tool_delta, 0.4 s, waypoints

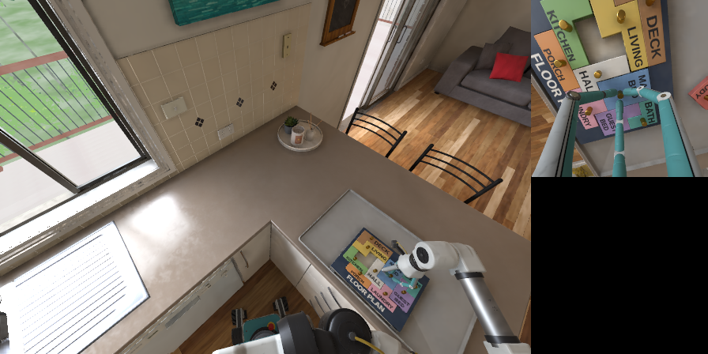R 514 912 180, 5 100 1, 100 -5 -7, 15, tips 0 -11 199, 12 8 199, -14 8 199. Base. Camera 958, 0 80 60, 100 1 0

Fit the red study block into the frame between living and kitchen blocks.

R510522480500500501510t500493500i505501500m497501500 B500500500
